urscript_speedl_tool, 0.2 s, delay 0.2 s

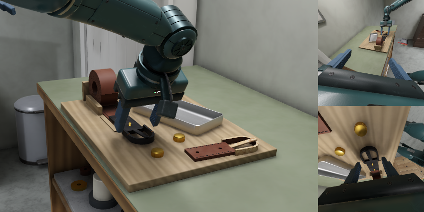R -29 284 674, -24 87 43, -88 -1 -48, 61. L -323 113 1043, 79 33 -52, -61 38 -69, 110. Base. Camera 329, 1 35 94, 100 -4 0

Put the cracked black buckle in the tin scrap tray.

speedl(in_tool([0.001, 0.000, 0.003, 0.00, 0.00, 0.00]), a=5) # right
rq_move(114) # right
speedl(in_tool([0.000, 0.000, 0.000, 0.00, 0.00, 0.00]), a=5) # left
rq_move(0) # left
set_base([0.000, 0.000, 0.00])
